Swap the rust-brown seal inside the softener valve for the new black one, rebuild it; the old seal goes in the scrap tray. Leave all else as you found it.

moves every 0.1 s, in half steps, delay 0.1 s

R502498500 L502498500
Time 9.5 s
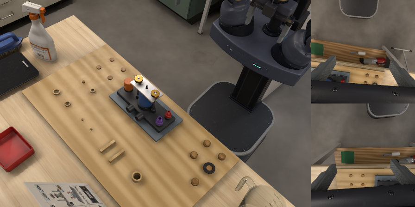C554 R520686511500600500574500433110e569622572 L597671450500600500574500433110e672616473

B503499500
B511497498
L502500500 B522493496
B533489495
B542486494
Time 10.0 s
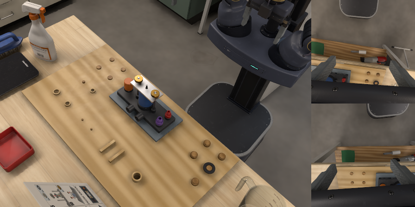C554 R513686508500600500573500432110e562623568 L590671446500600500573500432110e664616468

B550484492
R500500500 B557481491
B563479490
B566478490
B566479490
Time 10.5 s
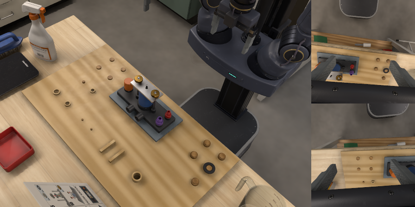C554 R484686497500600500571500430110e536623556 L559671432500600500571500430110e635616453

B566479490
B561480490
B556481491
B550484492
B543486493
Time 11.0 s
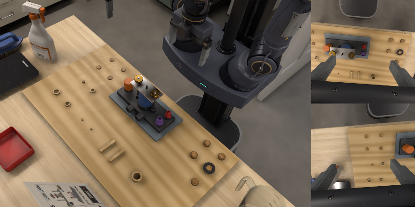C554 R455686487500600500569500427110e509622543 L528671420500600500569500427110e604616437

B533489495
B522493497
B510497498
hold
hold
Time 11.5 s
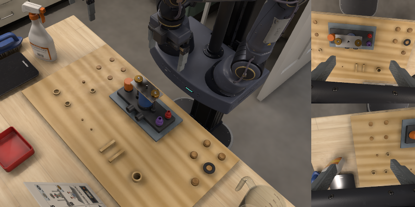C554 R445686483500600500568500427110e500622540 L517671416500600500568500427110e594616432

hold
hold
hold
hold
hold
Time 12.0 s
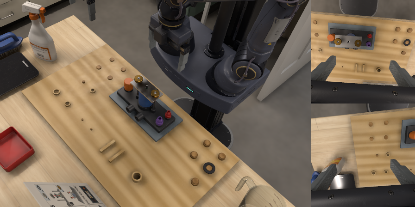C554 R445686483500600500568500427110e500623540 L517671416500600500568500427110e594616433

R526510478500530500492 L524500478500526500490
R550520456500560500482 L546500454500552500474
R570528436500582500500 L568498432500576500500
R578530430500592500471 L578498422500590500468
R580532428500598500500 L580498418500594500500
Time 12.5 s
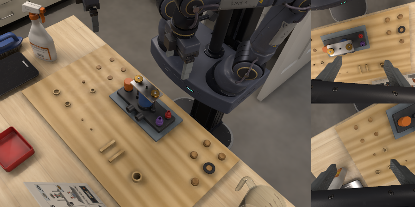C554 R457692472500600500523500403096e498623538 L529671404500600500526500403071e603618427

R580534428500600500475 L582500416500596500481
R580534428498600500500 L582500418500598500500
R580534428498600500489 L580500420500596500488
R580534428498600500500 L572498430498586500500
R580534428500600500490 L556498444498568500500
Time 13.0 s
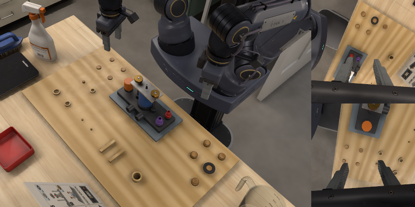C554 R477701453500600500439500420060e490624528 L549672383500600501447501415042e615620424

R580534428500600500500e470512428 L534498468498540500500
R576532430498596500492e478512426 L514498488
R554522452498570500500e496504446 L502498502500502498500
R536514472500544500500e524490462 L500498504
R524508484500528498500e556474472
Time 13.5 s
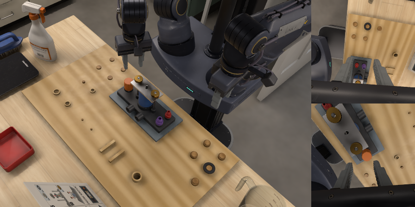C554 R493708438500600501403500477042e487626512 L553671378500600501432501426042e615621424

R522506484498526500500e578468472
R520506482498526500500e584470470
R518504484498522500500e576478472
R510502492498514500500e546488482
hold
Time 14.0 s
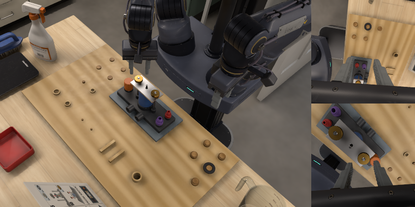C554 R498709434500600500400500497042e505619505 L553671378500600501432501426042e615621424

R498500504
hold
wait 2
R500498504 L500498504
L500496506
R502498504
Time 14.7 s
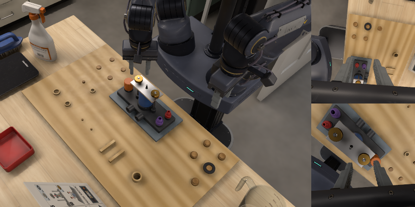C554 R498710434500600500400500497042e505619506 L553671378500600501432501426042e615620424

L502498502
hold
hold
R498510502500494500500
R498526502500488502500
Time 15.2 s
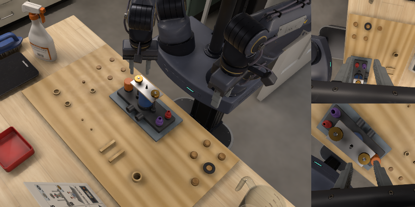C554 R498710434500600500400500497042e505619505 L553671378500600501432501426042e615621424

R498536502500488502500
R500540502
R500532502
R500522502500500500460
R500510502500500500460
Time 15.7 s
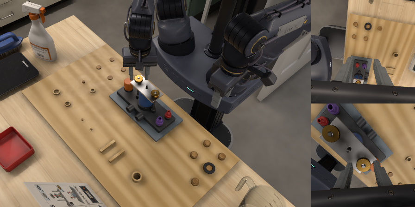C554 R498718434500600500400500491042e504620501 L553671378500600501432501426042e615621424

R500502502498500500460
hold
hold
R502500502500500500490
R502500502500498500490
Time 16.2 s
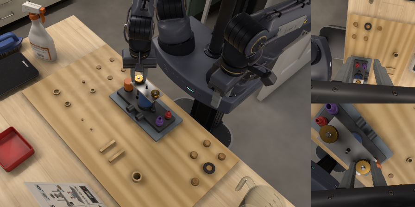C554 R497719434500600500400500491029e504620501 L553671378500600501432501426042e615621424

R502500502500466500490
R502500502500420500500
R502500502500388500500
R502500502500380500500
R502500502500378500500
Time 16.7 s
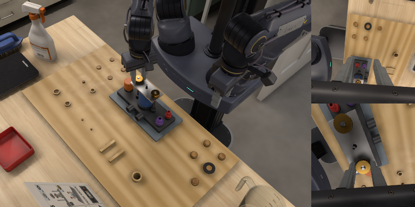C554 R497719434500600500422500437029e500621502 L553671378500600501432501426042e615621424

R502500502500382500500
R502500502500382500500
R502500502500378500500
R502500502500378500500
R502500504500378500500
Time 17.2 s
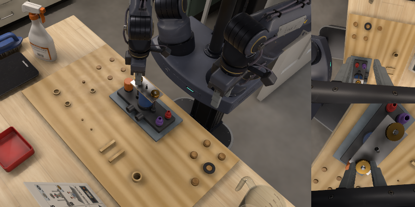C554 R497719434500600500518500402029e495623503 L553671378500600501432501426042e616621424

R502500504500382500500e470514504
R502500504500380500500
R502500504500378500500
R502500504500380500500
R502500504500382500500
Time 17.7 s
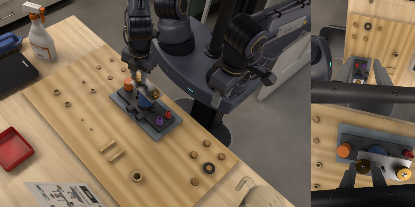C554 R497719434500600500595499469029e488627504 L553671378500600501432501426042e616621424

R502500504500380500500
R502500504500378502500
R502500504500380502500
R502500504500380502500e468520500
R502500504500382500500
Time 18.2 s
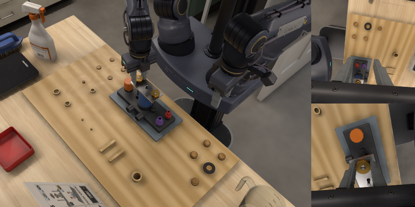C554 R497719434500600500573500569029e481630505 L553671378500600501432501426042e616621424

R500500504500380500500
R500500504500378500500
R500500504500378500500
R500500504500380500500
R500500504500380500500e464530496
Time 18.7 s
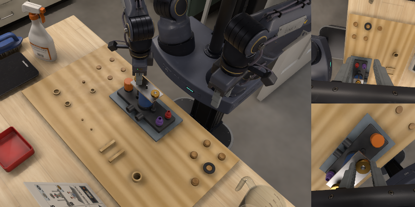C554 R497719434500600500474500597029e474636505 L553671378500600501432501426042e616621424

R500500504500382500500
R500500502500380500500
R500500502500378500500
R502500502500378500500
R502500502500380500514e468542492
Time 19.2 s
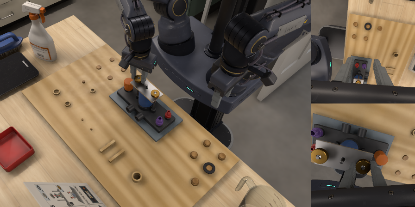C554 R497719434500600500403500524029e465644504 L553671378500600501432501426042e616620424

R502500502500412500513
R502500502500450500500
R502500502500480500500
hold
hold
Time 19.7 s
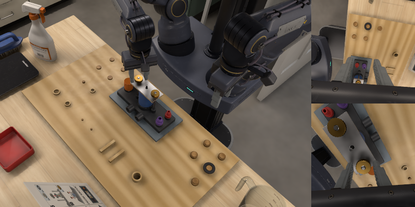C554 R497719434500600500405500469042e462649503 L553671378500600501432501426042e616621424

R500498502500500500500
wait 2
R502500502500548500500
R502500502500596500500
R502498502500616500500
R500498502500618500500e528468506
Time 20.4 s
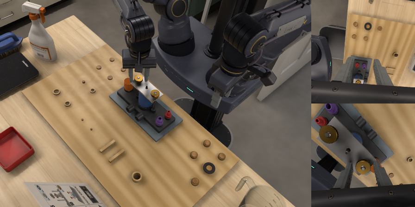C554 R497719434500600501400500502042e465645503 L553671378500600501432501426042e616621424

R500498502500620502500
R500498502500620502500
R502498502498620500500
R502498502498620500500
R502498502500620500500e526478500
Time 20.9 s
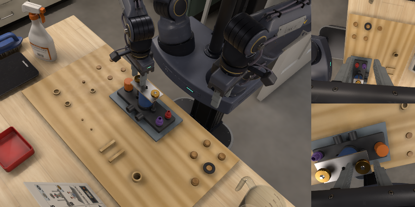C554 R497719434500600500453500588042e473637505 L553671378500600501432501426042e615621424

R500498502500622500500
R500500502500620500500
R502500502500618500500
R502498502500620500500
R500498502500618500500
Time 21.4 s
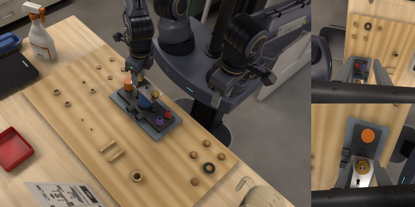C554 R497719434500600500556500583042e480631505 L553671378500600501432501426042e615621424

R500498502500620500500
R500498502500618500500
R502498502500622500500
R502498502500620500500e518490498
R500498502500618500500
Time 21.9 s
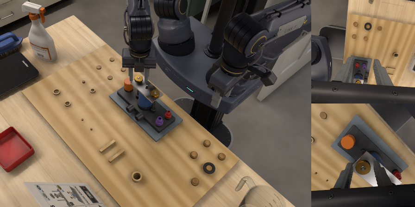C554 R497719434500600500600500490042e488627504 L553671378500600501432501426042e615621424

R500500502500620500500
R502500502498620500500
R502500502498620500500
R500498502500620500500
R500498502500620500500
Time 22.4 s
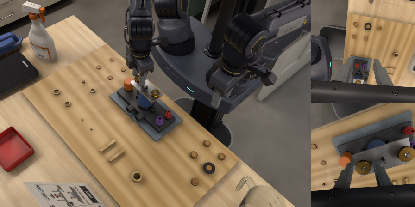C554 R498719434500600500530500405042e495623503 L553671378500600501432501426042e615621424

R500498502500620500500
R502500502500618500500
R500498502500620500500
R500498502500622500500
R500498502498620500500
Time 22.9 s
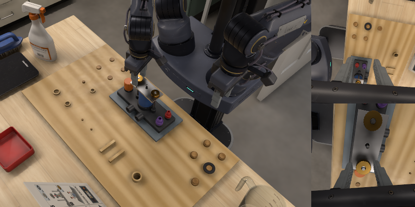C554 R497719434500600501430500428042e501621502 L553671378500600501432501426042e615621424

R502500502498612500460e516496496
R502500502500580500460
R500500502500540500460
R500498502500514500464
hold
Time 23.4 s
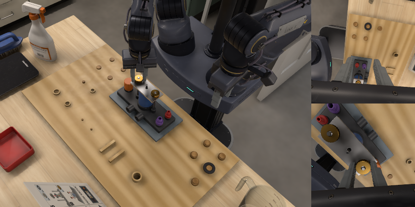C554 R497719434500600500401500490029e504621501 L553671378500600501432501426042e615621424

hold
R502498504500500500500
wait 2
R502498504500452500500
R502498502500404500500
R502498502500380500500
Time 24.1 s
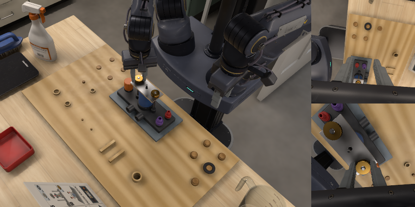C554 R497719434500600500409500459028e502621502 L553671378500600501432501426042e616621424

R502498502500380500500
R502498502500378500500
R502498502500380500500
R502498504500382500500
R502498504500380500500
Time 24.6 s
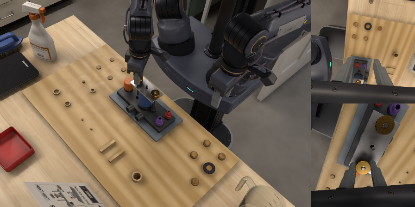C554 R497719434500600500492500400028e497623503 L553671378500600501432501426042e616621424

R502498504500382500500
R502498504500382500500
R502498504500378500500e470514504
R502498504500380500500
R502498504500382500500
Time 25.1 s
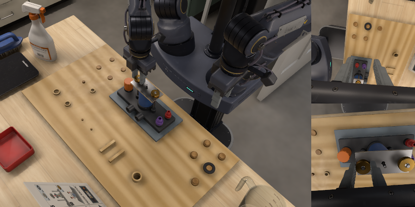C554 R497719434500600500584500446028e490626504 L553671378500600501432501426042e616621424

R502498504500382500500
R502498504500378500500
R502498504500378500500
R502498504500380500500
R502498504500380500500
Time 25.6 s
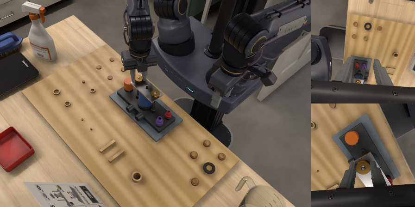C554 R497719434500600500588500548028e484629505 L553671378500600501432501426042e616621424

R502498504500380500500e466522498
R502498504500378500500
R502498504500378500500
R502498504500382500500
R502498504500382500500
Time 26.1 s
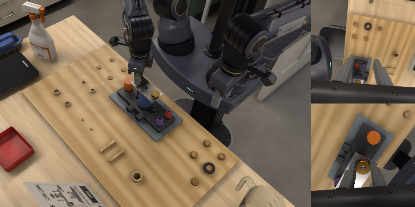C554 R497719434500600500500500600028e476634505 L553671378500600501432501426042e616621424

R502498504500382500500
R502498504500380500500e464532496
R502498504500380500500
R502498504500380500500
R502498504500378500500
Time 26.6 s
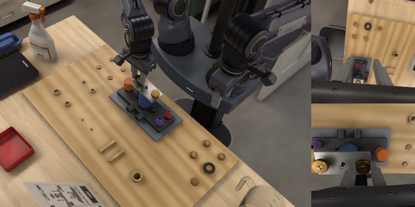C554 R497719434500600500418500558028e469640504 L553671378500600501432501426042e616621424

R502498504500378500500
R502498504500386500515
R502498504500422500514e476530494
R502498504500458500500
hold
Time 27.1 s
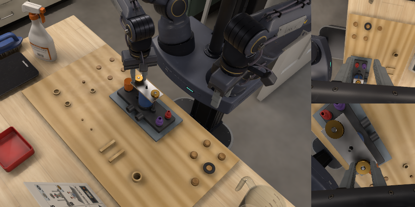C554 R497719434500600500404500473028e462648503 L553671378500600501432501426042e616621424

R502498504500496500500
R500500502
hold
hold
hold
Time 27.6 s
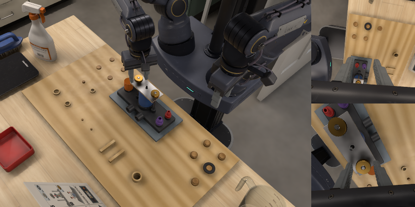C554 R497719434500600500405500469042e462649503 L553671378500600501432501426042e616620424

R502498502500548500500
R502498502500596500500
R500498502500618500500
R502498502500620500500
R502498502500622500500
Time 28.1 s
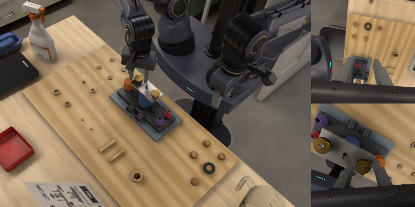C554 R497719434500600500410500543042e468641504 L553671378500600501432501426042e616620424

R502498502500620500500e528474502
R500498502500620500500
R500498502500618500500
R500498502500618500500
R502500502500620500500
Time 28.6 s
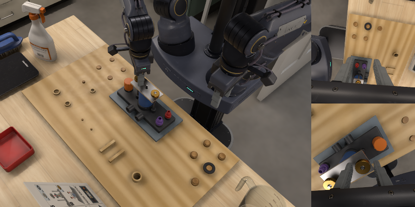C554 R497719434500600500494500600042e476634505 L553671378500600501432501426042e615621424

R502500502500620500500
R502498502500620500500
R500498502500620500500
R500498502500618500500
R500498502500620500500e520488498
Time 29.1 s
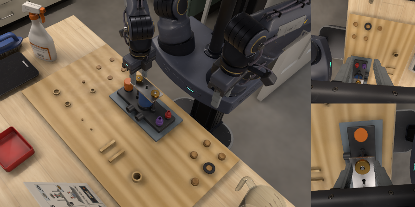C554 R497719434500600500584500554042e484629505 L553671378500600501432501426042e615621424

R502498502500622500500
R500500502500620500500
R502500502500620500500
R500498502500620500500
R500498502500620500500
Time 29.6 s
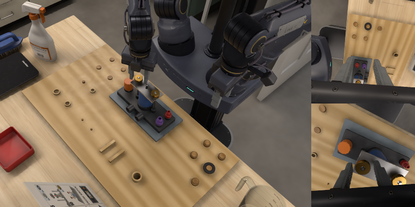C554 R497719434500600500587500450042e490625504 L553671378500600501432501426042e615621424

R500498502500618500500
R502498502500618500500
R502498502500620500500
R502500502498622500500
R500500502498620500500
